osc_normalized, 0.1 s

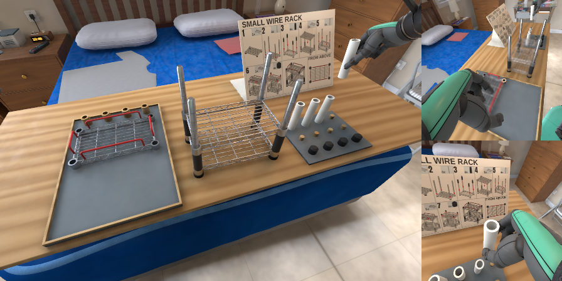R 740 -332 413, 10 41 -91, 97 -25 -1, 10, tips 15 29 124, 15 64 126, 7 44 65, -10 42 57, -22 41 52. L 383 434 500, -20 -43 -88, -91 42 0, 27, tips 15 -17 124, 15 -76 125, 7 -44 74, -10 -40 66, -21 -40 59. Base. Head 6 39. Camera 145 8 682, 68 8 -73, 10 -100 -1

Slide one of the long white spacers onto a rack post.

[-0.038, 0.130, 0.080, 0.023, -0.012, 0.007, 1.00, 0.000, 0.000, 0.000, 0.000, 0.000, 0.000, 0.000, 0.000, 0.000, 0.000, 0.000, 0.000, 0.000, 0.000, 0.000, 0.000, 0.000, 0.000, 0.000, 0.000, 0.000, 0.42, 0.000, 0.000, 0.000, 0.000, 0.000, 0.000, 0.000, 0.000, 0.000, 0.000, 0.000, 0.000, 0.000, 0.000, 0.000, 0.000, 0.000, 0.000, 0.000, 0.000]
